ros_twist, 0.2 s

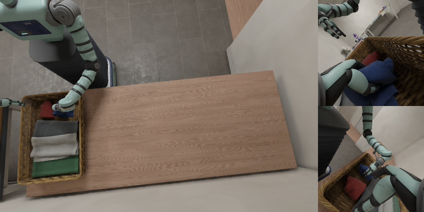R 464 -170 201, 0 4 -100, 1 100 4, 81, tips 12 -9 103, 18 86 105, 3 88 105. L 477 15 49, 0 -16 -99, 1 99 -16, 13, tips 13 -26 104, 18 -51 105, 4 -53 105. Base. Camera 742 667 1186, -20 0 -98, 8 100 -1

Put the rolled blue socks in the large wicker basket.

right_twist: {linear: {x: 0.000, y: -0.002, z: 0.000}, angular: {x: 0.00, y: 0.00, z: 0.00}}
right_gripper: {position: 0.081}
right_thumb: {thumb_x: 0.000, thumb_y: 0.000, thumb_z: 0.000}
right_index: {index_x: 0.000, index_y: 0.000, index_z: 0.000}
right_middle: {middle_x: 0.000, middle_y: 0.000, middle_z: 0.000}
left_twist: {linear: {x: -0.001, y: -0.020, z: -0.027}, angular: {x: -0.11, y: 0.02, z: 0.00}}
left_gripper: {position: 0.000}
left_thumb: {thumb_x: 0.000, thumb_y: 0.000, thumb_z: 0.000}
left_index: {index_x: 0.000, index_y: 0.000, index_z: 0.000}
left_middle: {middle_x: 0.000, middle_y: 0.000, middle_z: 0.000}
cmd_vel: {linear: {x: 0.000, y: 0.000}, angular: {z: 0.00}}
